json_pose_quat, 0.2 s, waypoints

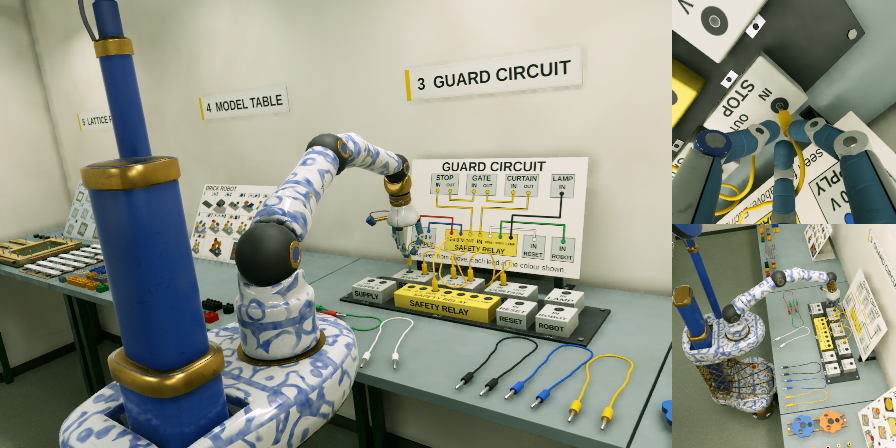R 712 149 852, 16 5 -99, 96 24 17, 10, tips 0 -13 146, 11 7 147, -11 6 147. Base. Camera -553 -697 1322, 73 64 -24, 63 -77 -12
{"arm": {"position": [0.712, 0.149, 0.852], "rotation": [0.050, 0.615, 0.784, 0.068], "gripper": 0.010, "thumb": [0.000, -0.013, 0.146], "index": [0.011, 0.007, 0.147], "middle": [-0.011, 0.006, 0.147]}, "base": [0.000, 0.000, 0.000]}

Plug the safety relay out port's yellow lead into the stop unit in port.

{"arm": {"position": [0.710, 0.151, 0.841], "gripper": 0.000, "thumb": [0.000, -0.008, 0.144], "index": [0.004, 0.003, 0.143], "middle": [-0.003, 0.002, 0.143]}}
